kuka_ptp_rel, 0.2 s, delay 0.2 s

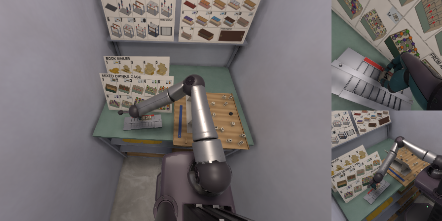R joints -8 80 59 94 66 -64 -73, 453 370 45, -12 -2 -99, 99 10 -12, 9, tips 15 30 124, 16 63 125, 6 45 63, -10 43 55, -22 42 51. Torso joints 821. Base. Head 3 57. Camera 12 159 842, 54 2 -84, 5 -100 0

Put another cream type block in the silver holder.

PTP_REL {A1 -1.02, A2 0.02, A3 -1.35, A4 1.52, A5 -3.92, A6 -1.45, A7 4.24}
GRIP(0.0)
SET_thumb({thumb_x 1.0, thumb_y 0.3, thumb_z 0.0})
